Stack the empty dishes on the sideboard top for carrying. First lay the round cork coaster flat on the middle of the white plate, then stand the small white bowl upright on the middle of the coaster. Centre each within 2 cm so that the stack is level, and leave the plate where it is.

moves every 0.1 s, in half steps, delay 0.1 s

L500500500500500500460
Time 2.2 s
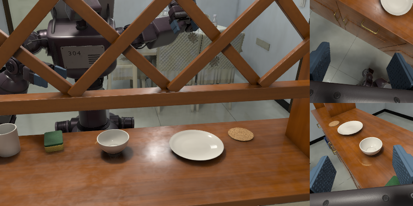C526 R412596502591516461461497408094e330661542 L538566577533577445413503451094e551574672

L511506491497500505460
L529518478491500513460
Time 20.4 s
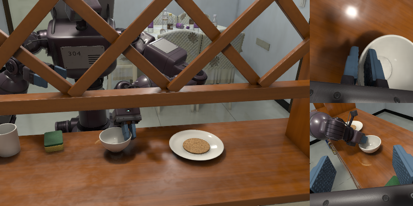C526 R412595502591516461461497408094e330661542 L483639474520569431409487461014e548613554

L591472515500472500500e534478539
L597478516500472500500
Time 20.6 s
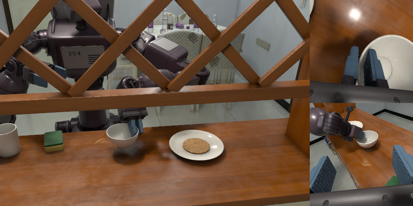C526 R412596502591516461461497408094e330661542 L492635475527569433413487452014e552610558

L597486516500474500500
L599492517500474500500
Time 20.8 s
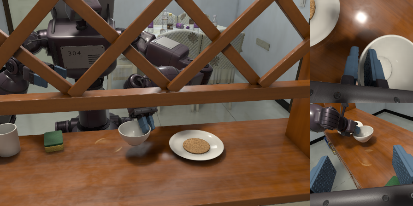C526 R412596502591516461461497408094e330661542 L503633477534569436419487443014e556607563

L599496517500474500500
L599498517498474499500
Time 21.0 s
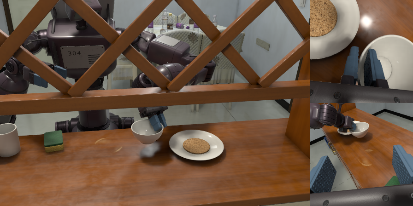C526 R412596502591516461461497408094e330661543 L514633479540569440425487435014e559604568

L598504519500474500500
L598510519500474500500
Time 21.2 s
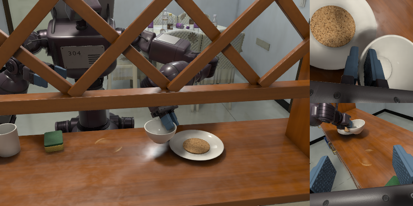C526 R412596502591516461461497408094e330661542 L525633481546569444432487428014e562601573

L596516518500474500500
L592520517500476500500
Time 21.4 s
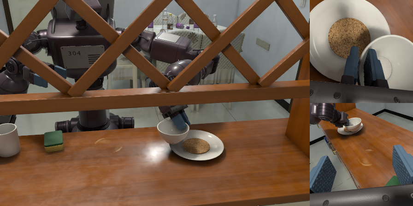C526 R412596502591516461461497408094e330661543 L536634483551569449439487422014e564599578

L572524514498484499500
L553524511498492499500
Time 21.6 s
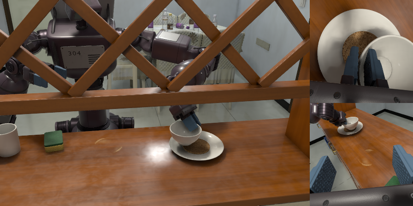C526 R412596502591516461461497408094e330661542 L545637485555569453446487417014e565598581

L530518505
L515510503
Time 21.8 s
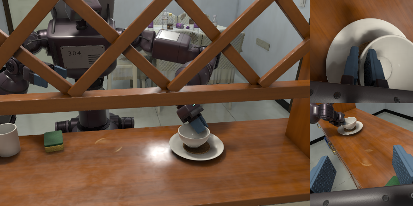C526 R412596502591516461461497408094e330661542 L550639486556569454448487416014e566598583

L504504501
hold
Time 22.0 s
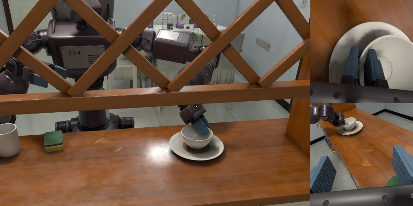C526 R412595502591516461461497408094e330661543 L551640486556569454447487416014e566598583

hold
L500504500500500500518
hold
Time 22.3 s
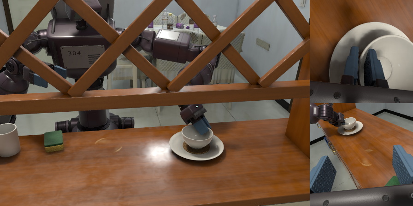C526 R412596502591516461461497408094e330661543 L551640486556569454448486416014e566598583

hold
hold
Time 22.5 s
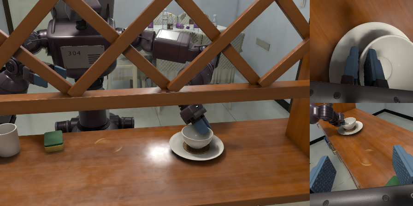C526 R412596502591516461461497408094e330661543 L551640486556569454448486416023e566598583

hold
hold
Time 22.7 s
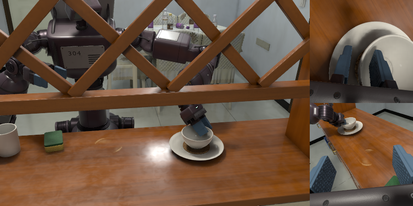C526 R412596502591516461461497408094e330661542 L551641486556569454448486416032e566598583

L496492502500500500522
L492478504
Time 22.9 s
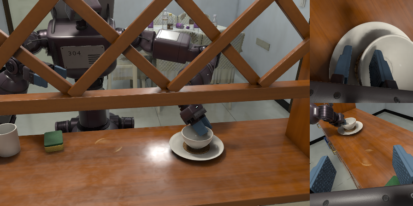C526 R412596502591516461461497408094e330661542 L551640486556569454448486416038e566598583

L485458512
L474442521
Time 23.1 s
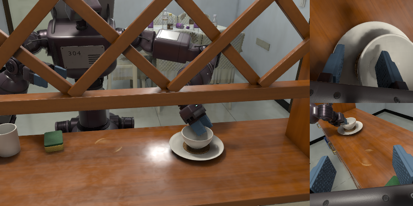C526 R412596502591516461461497408094e330661542 L550637486556569454448486416054e566596584

L464436529
L458438535
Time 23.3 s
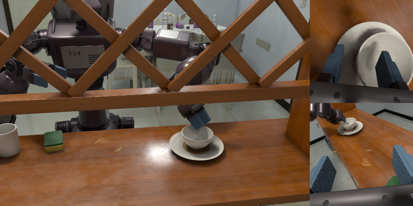C526 R412595502591516461461497408094e330661542 L547630489556569454447486416054e567592584

L453444538
L449450541
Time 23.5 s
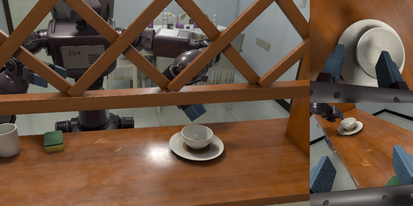C526 R412596502591516461461497408094e330661543 L542624493556569454447486416054e567589585

L450458539
L455472535
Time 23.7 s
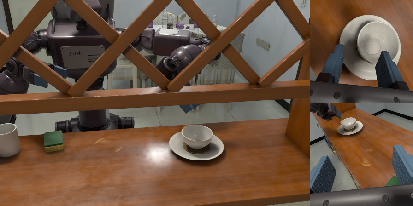C526 R412596502591516461461497408094e330661543 L536618498556569454447486416054e567587585

L470484523
L488494511
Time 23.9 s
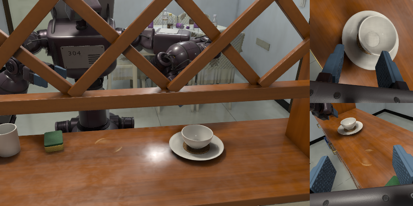C526 R412596502591516461461497408094e330661543 L532616502556569454447486416054e567587584

hold
hold
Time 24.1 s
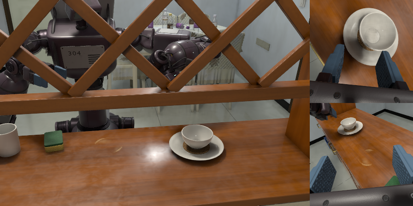C526 R412596502591516461461497408094e330661543 L531615502556569454447486416054e567586584

hold
hold
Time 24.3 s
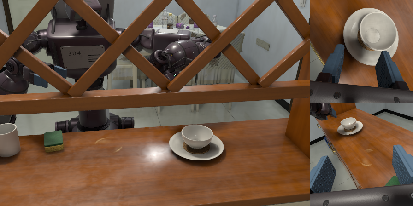C526 R412596502591516461461497408094e330661543 L531615502556569454447486416054e567586584

hold
hold
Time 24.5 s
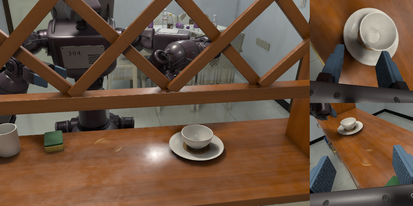C526 R412596502591516461461497408094e330661542 L531615502556569454447487416054e567586584

hold
hold
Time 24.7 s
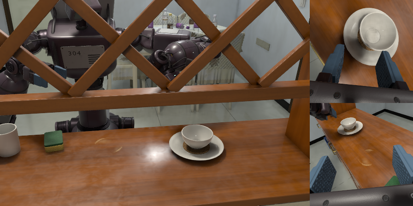C526 R412596502591516461461497408094e330661542 L531615502556569454447487416054e567586584

hold
